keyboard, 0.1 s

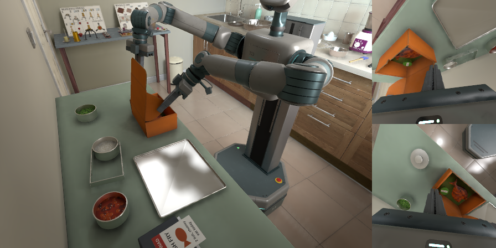R -233 433 971, -15 99 -8, 85 8 -53, 2. L -106 469 741, -69 72 -6, 0 -8 -100, 2. Base. Camera 1477, 0 60 80, 100 0 0

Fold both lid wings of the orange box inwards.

R> d5 f2 s2 k1 e4 j1 x2 L> f1 w5 q4 j2 x2
